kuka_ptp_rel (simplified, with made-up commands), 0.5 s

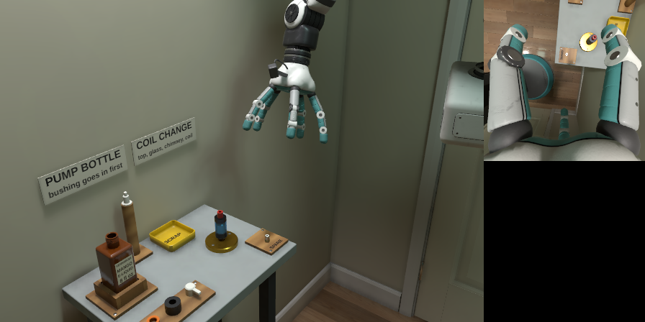R joints -3 21 126 41 36 32, 485 121 273, 4 38 -92, 47 -82 -32, 158, tips 0 -90 147, 85 -28 147, 53 73 147, -53 73 147, -85 -28 147. Torso joints 845. Camera 169 1004 641, 39 -82 -43, -91 -42 -3

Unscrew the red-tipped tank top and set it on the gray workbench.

PTP_REL {A1 -8.59, A2 3.35, A3 -4.05, A4 -17.37, A5 -0.72, A6 25.84}
